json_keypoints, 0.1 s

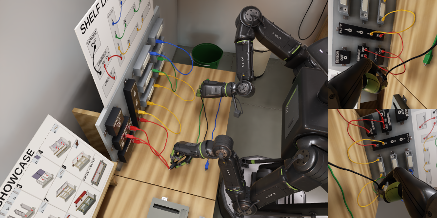R 460 -104 133, 49 -47 -73, 85 44 30, 0, tips 15 36 124, 17 59 126, 7 45 63, -10 43 56, -22 42 50. L 488 256 121, 39 50 -77, -86 50 -11, 0, tips 15 -37 124, 16 -58 126, 7 -45 63, -10 -43 55, -22 -42 50. Base. Camera 365 675 1066, 20 -56 -80, -96 -28 -5
{"right": {"points": [400.4, -48.5, 221.5, 451.0, -108.9, 130.4, 468.4, -100.0, 136.5], "thumb": [15.0, 36.5, 124.2], "index": [16.9, 58.8, 125.8], "middle": [6.7, 45.1, 62.7], "ring": [-10.1, 42.9, 55.7], "little": [-21.8, 41.6, 50.4]}, "left": {"points": [441.0, 195.8, 213.6, 479.5, 261.3, 120.2, 496.6, 251.3, 122.4], "thumb": [15.5, -36.8, 124.1], "index": [15.9, -58.2, 125.6], "middle": [6.6, -44.8, 62.5], "ring": [-9.9, -43.2, 55.4], "little": [-22.0, -41.9, 50.4]}, "base": [0.0, 0.0, 0.000]}

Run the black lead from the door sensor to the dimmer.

{"right": {"points": [399.5, -30.7, 237.9, 464.3, -80.0, 149.2, 479.5, -69.3, 156.5], "thumb": [17.5, 53.7, 118.1], "index": [18.9, 41.5, 119.4], "middle": [6.6, 45.2, 62.7], "ring": [-10.4, 43.2, 55.6], "little": [-21.2, 41.2, 50.7]}, "left": {"points": [454.1, 211.7, 230.0, 501.3, 268.6, 135.0, 516.8, 256.1, 137.3], "thumb": [19.4, -67.0, 109.7], "index": [21.7, -27.7, 110.1], "middle": [6.6, -44.3, 63.3], "ring": [-10.1, -43.4, 55.4], "little": [-21.6, -41.6, 50.5]}}
